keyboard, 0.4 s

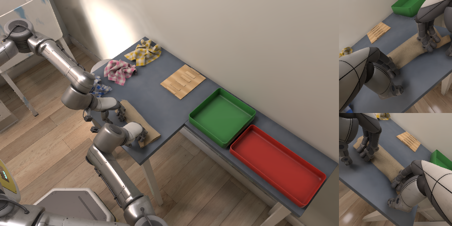R -219 947 512, -9 100 0, 59 5 81, 27, tips 15 29 135, 25 72 136, 6 73 136, -11 73 131. L -304 947 614, 0 100 -9, -83 -5 -56, 28, tips 15 -29 134, 25 -73 136, 7 -73 135, -11 -73 131. Base. Camera 968, -6 83 56, 100 7 0

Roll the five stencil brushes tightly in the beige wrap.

R> a9 s9 L> a10 f1 s9 j1
